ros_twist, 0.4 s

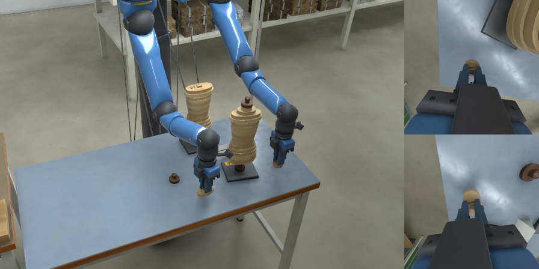R 572 -320 70, 0 0 -100, -99 12 0, 17. L 666 -6 79, 1 0 -100, -95 32 -1, 17. Base. Camera 1323 -1107 1166, -55 56 -62, 69 72 3

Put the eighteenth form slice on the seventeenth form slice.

right_twist: {linear: {x: 0.000, y: 0.000, z: 0.000}, angular: {x: 0.00, y: 0.00, z: 0.00}}
right_gripper: {position: 0.000}
left_twist: {linear: {x: 0.039, y: -0.011, z: 0.149}, angular: {x: 0.00, y: 0.01, z: 1.90}}
left_gripper: {position: 0.000}
cmd_vel: {linear: {x: 0.000, y: 0.000}, angular: {z: 0.000}}
